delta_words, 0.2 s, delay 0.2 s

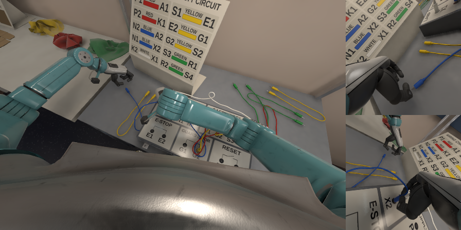R -41 443 264, 3 100 6, -27 -5 96, 0, tips 17 36 106, 19 54 109, 6 45 63. L -262 497 442, 0 100 0, -82 0 -57, 10, tips 18 -29 107, 18 -65 108, 6 -43 74. Base. Camera 1355, 0 90 44, 100 0 0

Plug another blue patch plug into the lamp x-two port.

R right 1 down 16 near 2 tipnear 2 tipleft 2t503515492i503485490m500500500 L right 0 open 1t500501500i500500500m500500500
